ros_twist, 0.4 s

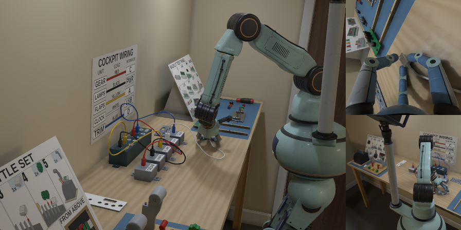R 376 40 19, 3 -77 -64, -3 64 -77, 25, tips 0 -21 146, 18 9 146, -18 9 146. Base. Camera 82 1815 636, 24 -93 -29, -96 -28 7

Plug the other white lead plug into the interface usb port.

twist: {linear: {x: 0.000, y: 0.001, z: -0.008}, angular: {x: 0.00, y: 0.00, z: 0.00}}
gripper: {position: 0.034}
thumb: {thumb_x: 0.000, thumb_y: -0.003, thumb_z: 0.001}
index: {index_x: 0.011, index_y: 0.016, index_z: 0.006}
middle: {middle_x: -0.007, middle_y: 0.017, middle_z: 0.006}
cmd_vel: {linear: {x: 0.000, y: 0.000}, angular: {z: 0.000}}
